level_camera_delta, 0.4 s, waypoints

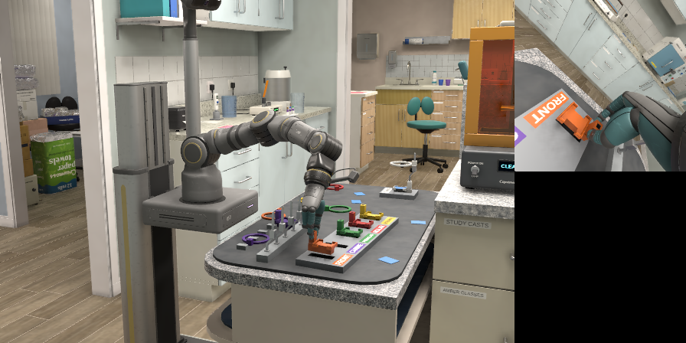R 126 405 1288, 1 100 1, -49 1 -87, 5, tips 13 26 104, 13 49 105, 5 38 53. Base. Camera 481, 0 19 98, 100 1 0

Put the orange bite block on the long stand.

R500502501499500498495t501513496i502488496m500500500 B500500500
